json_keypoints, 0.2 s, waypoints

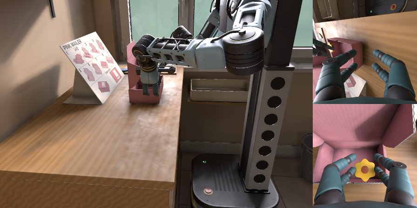R 427 -35 844, 64 -1 -76, -1 -100 1, 36, tips 19 -26 131, 19 26 131, -19 30 132, -19 -31 132. L 396 207 850, -1 -58 -82, 2 82 -58, 36, tips 19 26 131, 19 -26 131, -19 -26 131, -19 25 131. Base. Camera 284 1083 1181, 10 -90 -41, -99 -10 -3
{"right": {"points": [349.7, -33.6, 935.7, 427.3, -6.8, 843.7, 426.9, -62.9, 844.2], "thumb": [18.6, -26.1, 131.0], "index": [18.6, 26.1, 131.3], "middle": [-18.6, 30.4, 131.7], "ring": [-18.6, -30.7, 131.6]}, "left": {"points": [397.5, 276.6, 948.2, 396.9, 230.1, 834.1, 395.9, 184.4, 866.4], "thumb": [18.6, 25.9, 131.4], "index": [18.6, -26.4, 130.9], "middle": [-18.6, -25.7, 131.0], "ring": [-18.6, 25.5, 130.9]}, "base": [0.0, 0.0, 0.000]}

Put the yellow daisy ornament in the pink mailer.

{"right": {"points": [403.9, 18.1, 871.3, 481.4, 45.7, 779.5, 481.3, -10.3, 779.7], "thumb": [18.6, -26.3, 131.0], "index": [18.6, 26.0, 130.4], "middle": [-18.6, -0.8, 120.6], "ring": [-18.6, 0.3, 120.5]}, "left": {"points": [397.4, 276.7, 948.1, 396.9, 230.1, 834.0, 395.8, 184.6, 866.3], "thumb": [17.6, 25.6, 131.9], "middle": [-18.6, -26.0, 130.3], "ring": [-18.6, 25.8, 130.9]}, "base": [0.1, -0.3, 0.000]}
